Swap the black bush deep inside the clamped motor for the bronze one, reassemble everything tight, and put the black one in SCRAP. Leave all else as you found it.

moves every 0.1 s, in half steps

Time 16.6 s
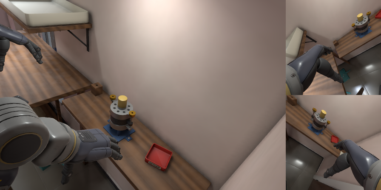C535 R484603310500600500569500572096t515488623i521606624m504606625r487607622l472604602e436610252 L409585384500600500431500428096t515512623i521394624m504394625r487393622l472396602e325576377

R499498497 L499498497
B504501499
B515502497
B528503495
B538504493
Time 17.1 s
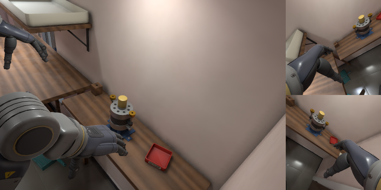C535 R488602314500600500570499572096t515488623i521606624m504606625r487607622l472604602e439610257 L414584389500600500430500428096t515512623i521394624m504394625r487393622l472396602e330575382

B540505493
B534505494
B522503496
hold
hold
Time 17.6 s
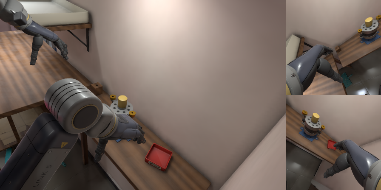C535 R498603325500600499571501570096t515488623i521606624m504606625r487607622l472604602e448610267 L426585401500600499429499430096t515512623i521394624m504394625r487393622l472396602e341575395

R494496490
hold
hold
hold
hold
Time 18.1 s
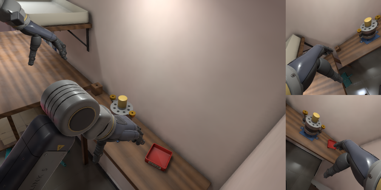C535 R498603324500600500571500570096t515488623i521606624m504606625r487607622l472604602e448610267 L425585400500600499429499430096t515512623i521394624m504394625r487393622l472396602e341575394

hold
hold
L497498496
hold
Li499500500m500510500r500504501
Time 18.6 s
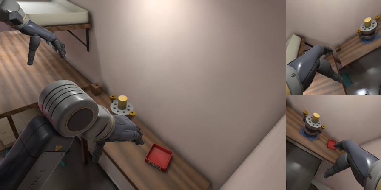C535 R497603324500600500571500570096t515488623i521606624m504606625r487607622l472604602e448610267 L424585399500600500429500430096t515512623i521394624m504394625r487393622l472396602e341576394

Li497500500m500534493r500524499l501512505
Li495500500m501555471r501557481l504543504
Li495500500m502548457r502559455l507562480
Lm502526462r503537450l505549456
Lm501507480r501510468l502521458
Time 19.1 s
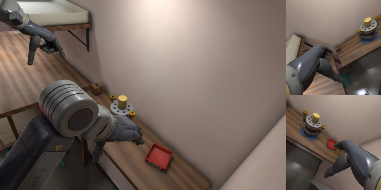C535 R497603324500600500571500570096t515488623i521606624m504606625r487607622l472604602e448610267 L424585399500600500429500430072t515512623i515395624m506455584r489460581l478460584e341576394

Lm500502493r501501489l500501477
Lm500500495l501500495
Lr500499496l501499496
Lr500499496
Lr500500498l500500498
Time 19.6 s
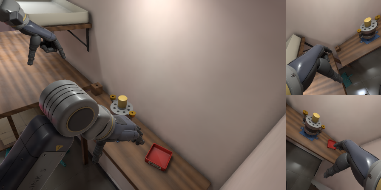C535 R497603324500600500571500570096t515488623i521606624m504606625r487607622l472604602e448610267 L424585399500600500429500430072t515512623i515395624m506456574r490460566l479461560e341576394

Rm500497500 Lr500500499l500500499
Ri498500500m500480498r500487501l500497502
Ri496500500m501453483r500460494l502476507
Ri495500500m502445459r502439468l506444494
Rm502462455r503450451l507440465 Ll500500501
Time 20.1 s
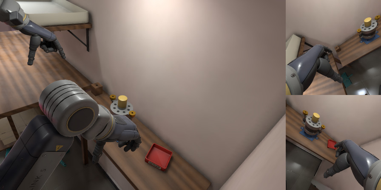C535 R497603324500600500571500570075t515488623i517605624m505550596r488551602l476560604e448610267 L424585399500600500429500430072t515512623i515395624m506456574r490460566l479461559e341576394

Ri498500500m501486468r502477458l504464454
Rl501492468
Rm500499496r500500494l500501486
Rr500500498
Rr500500498l501500498
Rr500500498l501500499
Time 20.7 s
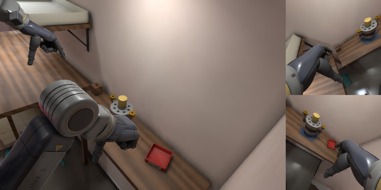C535 R497603324500600500571500570072t515488623i515606624m506543574r490540570l479539561e448610267 L424585399500600500429500430072t515512623i515395624m506456574r490460566l478461560e341576394

R501500503t500504501i500496501r500500496l500500499 L504500497500502500500t500496501i500509502
R505502528500502500500t500512501i500489501l500500499 L523508495500514500500t500488502i500517502
R511504559500504500500i500488501 L548516492500526500500t500489501i500516501
R518506583500506500500t500513500i500487500 L561520493500532500500t500488500i500511500
R522506597500506500500t500512500i500487500 L567522491500534500500t500490500i500511500
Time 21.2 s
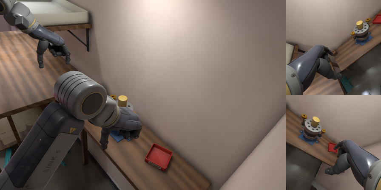C535 R500604335500600499573501568052t515501624i515591625m506543574r490540566l479539560e452608272 L433588398500600499418499442050t515499625i515413625m506456574r490460566l478461560e345576395

R522506601501506498500t500514500i500487500 L565522490501536498500t500489500i500512500
R520506600503508499500t500513500i500487500 L563520489501536498500t500488500i500511500
R520506600503508499500t500512500i500490500 L563520489501534498500t500490500i500505500e536492506
R520506596501506498500i500495500 L563520489501534498500t500490500i500504500e537490507
R517506580501506498500t500501500i500497500 L565522490501534498500t500498500i500507499l500500499
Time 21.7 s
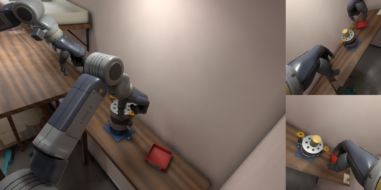C535 R506606363500600499577501564024t515520624i516574625m506543574r490540566l479539560e460599287 L451594396500600500404500472027t515483625i515426626m506456574r490460566l478461560e355574396

R513504560t500502500 L565522490500536500500t501483496i502523494m500500498r500500498l501500498
R506500531503502499500t500507499i500491499m500500499r500501499l500500499 L565520490500536500500t500499500i500502500m501500500r499500500l501500500
R501498507t500502500i500499500m500501500l501500500 L563520489501534498500t499500500i500493501m500500501r500500501l500500501
R499498497t500509498i500492498m500500499l500500499 L563520489499534497500t499505501l500500501
Rt500497500i500504500m500500501l500500501 L565520490499534497500
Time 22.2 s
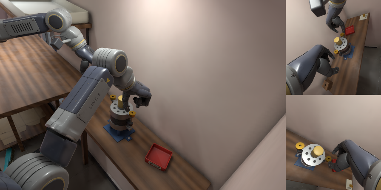C535 R508607371500600500578500562018t515524624i516569625m506544574r490540566l479539559e462595292 L467600394499600500400499502019t515478624i516431625m507456574r490460566l479461560e369572396

Rr500500501 L565522490501534498500
Rt500495501 L562522491501534498500
Ri499502501 L558518493501532498500i499500500
L550516493501528498500
L528508495501516498500
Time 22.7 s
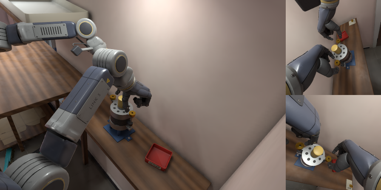C535 R508607371500600500578500562022t515521624i515573626m506543575r490540566l478539560e462595292 L486606393500600499406500535021t515479624i515428625m506456575r490460566l479461560e387568392

Ri500499500 L506502497
hold
L496498498500500500500
hold
hold
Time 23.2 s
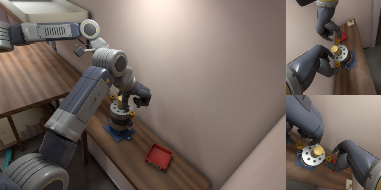C535 R508606371500600500578500562022t515521624i515573626m506543575r490540566l478539560e462595292 L487607392500600500407500537022t515479624i515428625m506456575r490460566l479461560e389567391

hold
hold
L495496497
R497496496
hold
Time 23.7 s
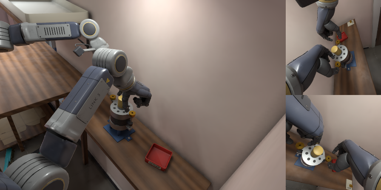C535 R508606371500600500578500562022t515521624i515573626m506543575r490540566l478539560e462595292 L487606392500600500407500537022t515479624i515428625m506456575r490460566l479461560e388567391

hold
hold
R500518500 L498516499
R501534503 L497532501502500501500e499506497
R499536502 L497534501
R498528499 L498526499
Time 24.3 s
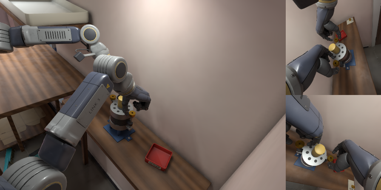C535 R508612372500600500578500562022t515521624i515573626m506543575r490540567l478539560e461597291 L487612393500600500407500537022t515479624i515428625m506456575r490460566l479461560e388569391

L497514496
R499504497
L498498499
hold
R498498499t500504500i500495500 Lt500496500i500503500
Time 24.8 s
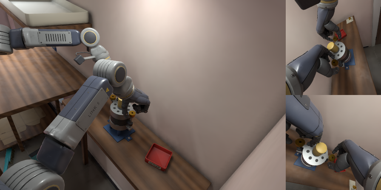C535 R508614371500600500578500562021t515521624i515572626m506543575r490540567l478539560e460598290 L487614393500600500407499537021t515479624i515428625m506456575r490460566l479461560e388569391

Rt500505500i500494500 Li500504500
Ri500494500 Lt500496500i500504500
Rt500504500i500494500 Lt500497500i500504500
Rt500504500i500494500 Lt500497500i500504500
Ri500494500 Lt500497500i500504500
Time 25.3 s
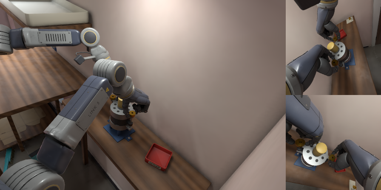C535 R508614372500600500578500562012t515527624i515565626m506543575r490540567l478539560e460598290 L487614393500600500407500537013t515473624i515434625m506456575r490460566l479461560e388569391

Rt500503499i501494498m500500499r500500499l500500499 Lt500497500i500504500
Rt501509497i502489496m500500497r500500497l501500498 Lt500497500i500505500
Rt501516495i503483494l501500497 Lt500501500i500501500
Rt501517495i503483494m500500497r500500497 Lt500494498i501507498m500500498r500500499l500500499
Rm500500497r500500497l501500497 Lt501487497i502513496m500500497r500500497l500500497
Rm500500497r500500497 Lt502483495i503516494m500500497l501500497
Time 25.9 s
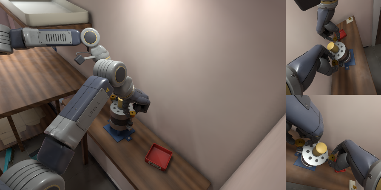C535 R508614371500600500578500562010t515529624i516563625m506544571r490540563l479539556e460598290 L487614393500600500407499537010t515471624i515436625m506456573r490460565l479461559e388569391

R496498498500492500500m500500497r500500497l501501498 L496498498500494500500m500500497r500500497
R496498498499460502500m500500497r500500497l500500498 L497500496500462500500t501483495i502516495m500500497r500500497l501499498e485524494
R496498498499426502500 L497500496500426500500m500500497r500500497l501500498e480554478
R496498498500408500500m500500497r500501497l500500498 L499498497501408498500t502484495m500500497r500500497l500500498e495570456
R496498498502404501500 L498498499501402498500m500500497r500500497l500500498e511558451
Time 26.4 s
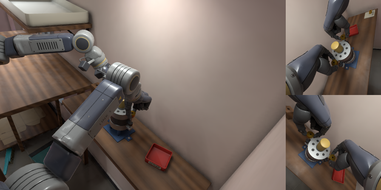C535 R508614372500600499543501591009t514529624i517563625m506544566r490540559l479539553e464597287 L487614392500600500400500492009t514470624i515437625m506456568r490460561l479461555e385579386

R496498498502400501500t503515496m500500497 L497500501500400500500
R496498498500396500500t504515496m500501498r500501499l500501499 L497500501502396501500t504484495i503517494m500500497r500499497l500499498
R496496498502418501500 L497498501502416501500
R496496498502458501500 L497498501500458500500
Rm500501499r499501499l500501499 Lm500499498r499499499l500499499
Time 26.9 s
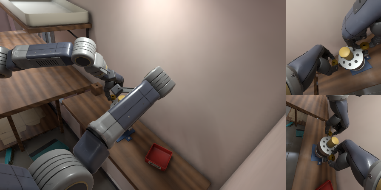C535 R508614372500600500471500596010t516529624i516563625m506545563r490542557l478541552e475587290 L487614393500600500431500427009t515470624i516437625m507456565r491459557l479459552e392583378

hold
hold
Rt501508498i500491498 Lt501492498i501508498
R496496498t501500500i500499500m500499501r501500500l500499500 L496496498t499500500i500500501m500501501r501500500
Rt500498500i500501500 Lt500501500i500499500
Rt501497500i501502500 Lt500503500i500498500
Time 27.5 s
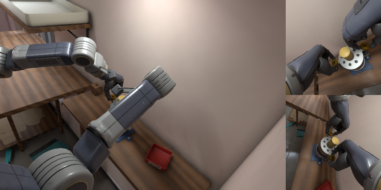C535 R508614372500600500469500595012t515527624i516565626m506545563r490542556l478541551e475587290 L487613393500600500432500426011t515472624i515435626m507456564r491458557l478459551e392583378

Rt500496500i500503500 Lt500504500i500497499
R498494499t500493500i500509500m500500502r499499502l501500501 L496496500t500508500i500492500m500500503r499501502l500501502
R499482497t500485500i500516499m500500506r500497503l501499505 L496482500t500515500i500484500m500500506r500503503l500502503
R500470496502502501500t500484500i500517499m500499507r500498506l501499504 L496470500501502498500t500517500i500483500m500500506r500501506l500502505
R503476490509512500500i499512500m500499507r500499504 L495474502504514493500m500500506r500500504l500500504
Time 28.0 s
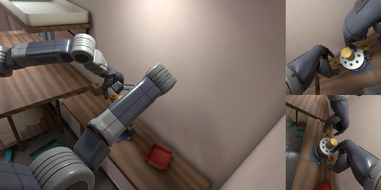C535 R508610371500600501470499595034t515513624i516581625m506544569r490540560l479540555e475586290 L486610393500600500432500427034t515486624i515419626m507456569r491461560l478461555e392582379

R503490486518522501500m500500505r500500503l500500502 L490488501507526488500m500500504r500500503l501500502
R502498483523526504500m500500503r500500502 L488498500508532486500m500500503r500500502l501500502
R504500484523526504500m500500502r500500502l500500502 L487500502508534486500r500500502l500500502
R507502483524526502500r500500502l500500502 L488500505506534485500l500500502
R507502483524526502500r500500502 L488502505505532487500r500500502
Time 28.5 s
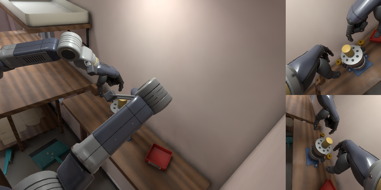C535 R509609369500598518490482598043t515507624i515586626m506543574r490540564l478539557e468597282 L485609394511599505416512447042t515493624i515414625m507456574r491460564l479460558e381588380

R507502483521526503500l500500502 L487500502505532487500m500500501e458512506
R506500485520524502500r500500502 L487500502508532486500e458510506
R501500489513514501500l501500501 L486500504506532485500
L488502505506532485500
L488500505508532486500
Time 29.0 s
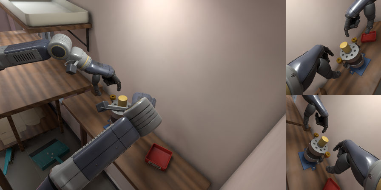C535 R511610366503594534509466594043t515507624i515586626m506543574r490540566l479539559e460604276 L482609395526596505407526475042t515493624i515414625m507456574r491460566l479461559e370592381

R500498500500500500500 L488502505507530488500
L492500502505520491500
hold
L499498497
hold
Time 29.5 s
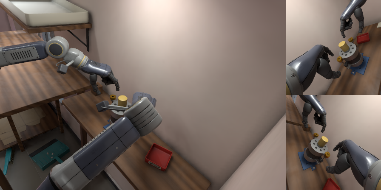C535 R511610366503594534509466594043t515507624i515586626m506543574r490540566l479539559e460603276 L481609396534594503406534493042t515493624i515414625m507456575r491460566l479461559e366592382

hold
hold
R502522488 L503522490497500501500
R504542480 L505542482
R496536486 L495538488
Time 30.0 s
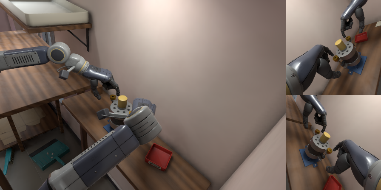C535 R512615364503594534509466594043t515507624i515586626m506543574r490540566l479539559e458605275 L482615394534594502406534493042t515493624i515414625m507456575r491460566l479461559e366594380

R485518499 L482518499
R482506504 L483504502
R487502502500500500500 L491500500
R493500501 Li500503500
Ri502497500 Li500504500
R494498499 L494498499i500505500
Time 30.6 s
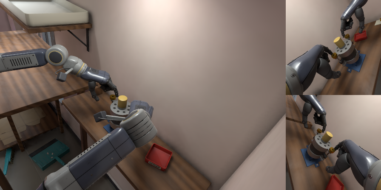C535 R510617364503594534509466593044t515507624i514588625m506543574r490540566l479539559e456606274 L480617395534594502406534492044t515493624i515411625m507456575r491460566l479461559e364595378

R480498503 L480500503i500505501
R466498504i502496500 L466500504i500506501
R460498494 L461498492e473510492
R465498476i502493501 L465498476i502509500e476512489
R482498463i501492501 L484498464i502507500
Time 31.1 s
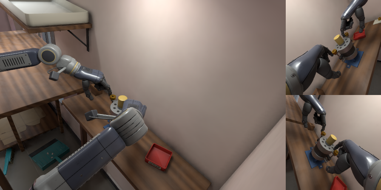C535 R503617364503594534509466594044t515507624i516589625m506543574r490540566l479539559e452608272 L473617394534594502406534492042t515493624i514416625m507456575r491460566l479461559e358598376

R504498459 L503498461i502502500
R523500471i499498500 L524498472i500497500
R532500488i499502500 L535500487
R533500507i499503500 L533500507i499496500
R525498521 L526498523
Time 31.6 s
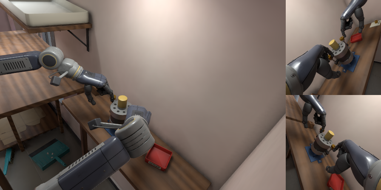C535 R509617358503594534509466593040t515507624i516582626m506543574r490540566l479539559e454608271 L479617388533594502406533493040t515493624i516418625m507456575r491460566l479461559e363597376

R509498533i499505499 L511498534i499494500
R491498536i500506499 L494498540i498495499
R472498530 L474498531
R460498519i501507500 L460496519i498502500
R453496499 L456496496i499506500
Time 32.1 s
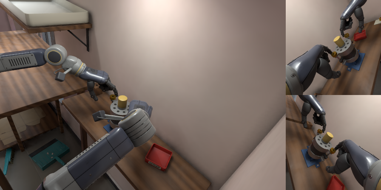C535 R508617365503594534510466593044t515507624i513590625m506543574r490540566l479539559e455607274 L478617396533594502406534493046t515493624i514406624m507456575r491460566l479461559e361596378

R461496476 L461496479i500508501
R482498463i502496501 L481496464i501509501
R505500462i501495501 L504498459i502506501e501504494
R523500471 L524500470e515494506
R535500485i499496500 L533500486i501500500
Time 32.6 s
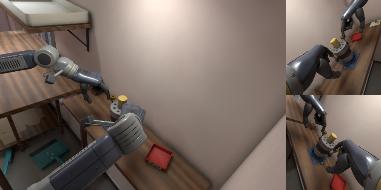C535 R504616358503594534508466594043t515507624i518587626m506543574r490540566l479539559e451609270 L474616389534594502406534492040t515493624i515419625m507456575r491460566l479461559e359599375

R539500503 L534500505i501496500
R531500522 L529502523i500492500
R513498535i497504499 L513500535i499491500
R492498539i498506499 L495498538i499492500
R472498530i499507500 L475496529
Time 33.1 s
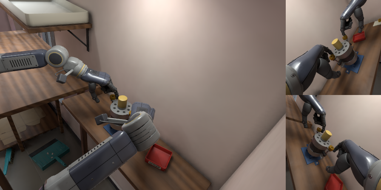C535 R511617363503594534510466593040t515507624i514582625m506543574r490540566l479539559e456606273 L481617393533594502406533493044t515493624i516410625m507456575r491460566l479461559e364595379

R459496516i500507500 L460496515i499500500
R455496496i502504500 L457498495i499504500
R462498477 L465498476i500508500
R480498466i503495501 L484498464i501509500
R502498460i502492501 L503498458i502507500
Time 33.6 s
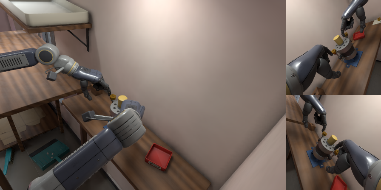C535 R503616362503594534509466594045t515507624i515592625m506543574r490540566l479539559e451608271 L472616393534594503406534491043t515493624i513413625m507456575r491460566l479461559e358599375

R522500469i501493501 L523500462i503504501
R536500484 L537502479i502501501
R540502502i499495500 L537500504i501498501
R534504521i497499500 L530502521i500493500e521478523
R513500535i497502500 L513500535i499492500e509480521
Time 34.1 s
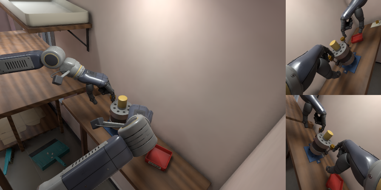C535 R510617359503594534509466593039t515507624i517580626m506543574r490540566l479539559e455607272 L480616389534594502406534493040t515493624i517419626m507456575r491460566l479461559e364596377

R491498536i497506500 L493498537i499493500e497490514
R473496528i499505500 L475498529i499496500e484500505
R459496516i501506500 L462496515i498500500
R454496497i502504500 L459496496i498504500
R461496476i503499500 L462496477i500507500
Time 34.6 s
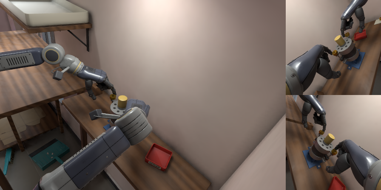C535 R507617365503594534510466593044t515507624i513591625m506543574r490540566l479539559e454607273 L477616396534594502406534492046t515493624i514406625m507456575r491460566l479461559e360597378

R479496463i503495500 L479498463i501508500
R502498460i502493500 L501498457i502507500
R522500469i501494500 L523500462i503504501
R535502483i499496500 L536502481i502500501
R540502502i498497500 L537500504
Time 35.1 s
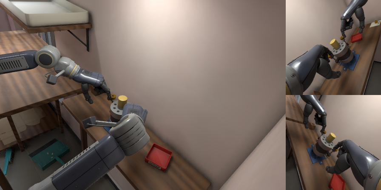C535 R505616358503594534508465593042t515507624i518586625m506543574r490540566l479539559e452608270 L475616388534594502406534492040t515493624i515420625m507456575r491460566l479461559e361598376

R531502522i498500500 L531502522i500493500
R511498534i499502500 L513500535i499492499
R494498536i499506500 L495498538i498494499
R486498525i499507500 L487496527
Ri500508500 L489496512i498501500
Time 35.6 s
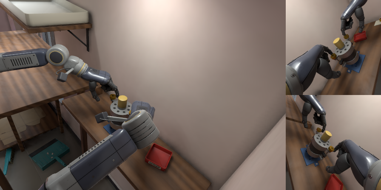C535 R511617363503594534510466593041t515507624i514584625m506543574r490540566l479539559e456606274 L480616394533594502406533493044t515493624i515411625m507456575r491460566l479461559e364595379

R489496503
Li499502500
Li499504501
R493498501i502499501 L496498500i500505501
R482498504 L482498504
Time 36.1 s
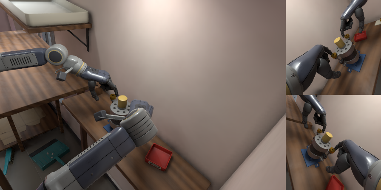C535 R510616364503594534509466593044t515507624i514590625m506543574r490540566l479539559e456606274 L480616395534594502406534492045t515493624i514410625m507456575r491460566l479461559e364595379

R469498503i502497501 L466500504i501506500
R464500491i501496500 L461500492
R467500477i501494500 L468498475i502508500e475512486
R485498465i501493500 L484498464
R506498460i500494500 L504498459
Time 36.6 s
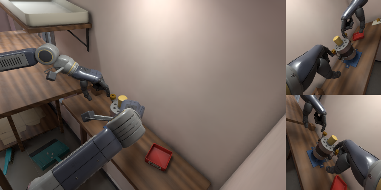C535 R503616362503594534509466594043t515507624i516588625m506543574r490540566l479539559e451608271 L473616393534594502406534492041t515493624i515416625m507456575r491460566l479461559e358598375

R524500470 L523500471i500498500
R533500486i499500500 L533500486i500497500
R531500506i499502500 L533498507i500495500
R522500521 L527498522i499495500
R509496533i499504500 L511498534i498494500
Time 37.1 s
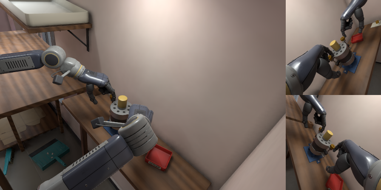C535 R510616359503594534509466593040t515507624i515581625m506543574r490540566l479539559e455607272 L480616389533594502406533493041t515493624i517416625m507456575r491460566l479461559e364596378

R496498537 L494498540i498495500
R487498527i500507500 L474498534i498499500
Ri501507499 L460496519i498502500
L456496496i499505500
Ri502502500 L465498476i500507500
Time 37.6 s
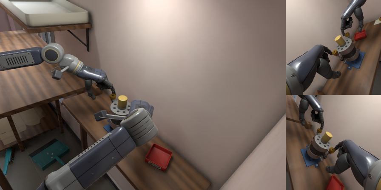C535 R510616364503594534509466594044t515507624i515589625m506543574r490540566l479539559e456606274 L475616396534594502406534492046t515493624i513407625m507456575r491460566l479461559e360597377

L484498464i502508500e486510488
Ri501499501 L502500460i503506501
Ri501497500 L521502466i503503501
Ri500496500 L533500482i501500500
R501500498i500495500 L534498505i500496500
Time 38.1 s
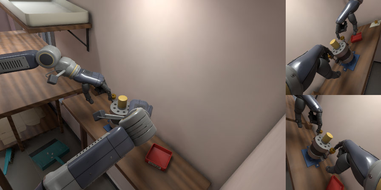C535 R510616364503594534509466594045t515507624i516591625m506543574r490540566l479539559e456606274 L477616388534594502406534492040t515493624i516418625m507456575r491460566l479461559e361598376

Ri500494501 L528498520
Ri500493501 L513498518i499496500
Ri500493501 L502498508i499499500
Ri500493500 L506498506i499500500
Ri500493500 L513494509i499501500
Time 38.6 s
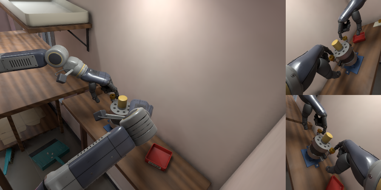C535 R510616364503594534509466594044t515507624i515589625m506543574r490540566l479539559e456606274 L481616392534594502406534492043t515493624i515412625m507456575r491460566l479461559e365595379

L511476509
Ri501492500 L503458506i500501500
L491464511
L483480518
L487492516
